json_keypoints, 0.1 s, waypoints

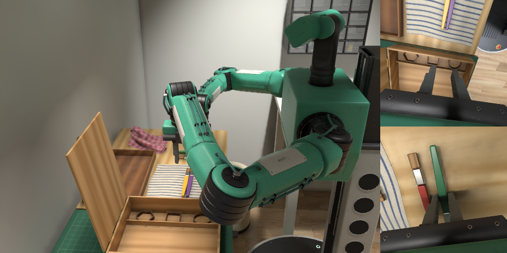R 458 -158 803, 0 -1 -100, 5 -100 1, 18. L 475 210 981, 0 0 -100, -100 -1 0, 30. Base. Camera 340 1185 1575, 10 -89 -44, -99 -10 -2
{"right": {"points": [458.0, -157.6, 922.7, 457.4, -139.1, 802.6, 459.2, -177.3, 802.8]}, "left": {"points": [475.4, 210.1, 1100.8, 450.1, 209.6, 980.8, 500.1, 210.2, 980.7]}, "base": [0.0, 0.0, 0.000]}

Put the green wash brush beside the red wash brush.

{"right": {"points": [458.1, -157.8, 916.4, 457.6, -136.0, 796.3, 459.0, -180.3, 796.4]}, "left": {"points": [475.1, 209.9, 1100.9, 449.8, 209.5, 980.9, 499.8, 210.1, 980.8]}, "base": [0.2, -0.4, 0.000]}
